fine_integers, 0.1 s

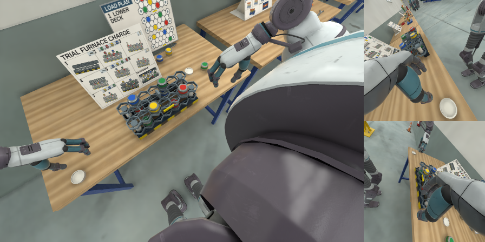R 301 -416 244, 0 -1 -100, 49 87 -1, 56, tips 21 20 153, 34 96 155, 9 96 155. L 448 249 121, -5 -1 -100, -6 100 -1, 74, tips 21 -11 153, 34 -105 155, 9 -105 154. Base. Head -38 64. Camera 109 -38 651, 34 -27 -90, -62 -79 0
30057,-41639,24428,7999,30329,-111,5626,2133,1963,15345,3415,9638,15492,882,9619,15468,44785,24920,12083,867,-30910,166,7382,2113,-1079,15305,3374,-10492,15467,866,-10509,15446,0,0,0,-6671,11232

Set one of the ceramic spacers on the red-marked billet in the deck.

30055,-41624,24435,7999,30339,-146,5638,2111,1927,15346,3417,9629,15495,892,9642,15468,42959,29987,9381,196,-31221,12,7446,2131,-1032,15304,3371,-10557,15465,863,-10530,15449,11,4,-2,-6668,11230
